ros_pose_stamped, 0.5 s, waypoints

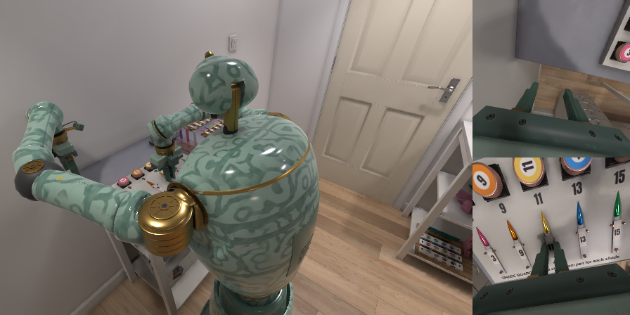R 405 -4 32, -1 0 -100, -1 -100 0, 12. L 667 213 82, 0 0 -100, -100 1 0, 50. Base. Camera -169 420 625, 44 -68 -59, -82 -57 3
right_pose: {position: {x: 0.4054, y: -0.0043, z: 0.0321}, orientation: {x: -1.000, y: 0.006, z: 0.004, w: 0.001}}
right_gripper: {position: 0.0119}
left_pose: {position: {x: 0.6666, y: 0.2127, z: 0.0816}, orientation: {x: 0.703, y: -0.711, z: 0.000, w: 0.002}}
left_gripper: {position: 0.0502}
base: {forward: 0.0000, left: 0.0000, turn_left: 0.000}

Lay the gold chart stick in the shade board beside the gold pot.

right_pose: {position: {x: 0.4056, y: -0.0042, z: 0.0276}, orientation: {x: -1.000, y: 0.007, z: 0.004, w: 0.003}}
right_gripper: {position: 0.0239}
left_pose: {position: {x: 0.6665, y: 0.2126, z: 0.0815}, orientation: {x: 0.699, y: -0.715, z: -0.001, w: 0.000}}
base: {forward: 0.0000, left: 0.0001, turn_left: 0.000}
